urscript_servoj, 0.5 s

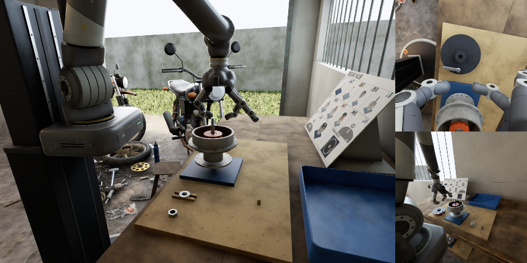R joints 29 14 55 125 -30 56 26, 441 148 136, 0 0 -100, 100 -9 0, 41, tips 0 -33 157, 30 118 163, 0 31 160, -30 124 157. Torso joints 692. Camera 475 -635 361, -13 93 -33, 99 13 -3
servoj([0.5042, 0.2452, 0.9560, 2.1800, -0.5299, 0.9781, 0.4495])
rq_move(187)
set_thumb([0.000, -0.033, 0.157])
set_index([0.030, 0.118, 0.163])
set_middle([0.000, 0.031, 0.160])
set_ring([-0.030, 0.124, 0.157])
set_torso([0.692])

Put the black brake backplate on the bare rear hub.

servoj([0.2321, 0.3649, 0.7802, 2.1598, -0.6123, 0.8789, 1.1118])
rq_move(186)
set_index([0.030, 0.124, 0.156])
set_ring([-0.030, 0.125, 0.157])
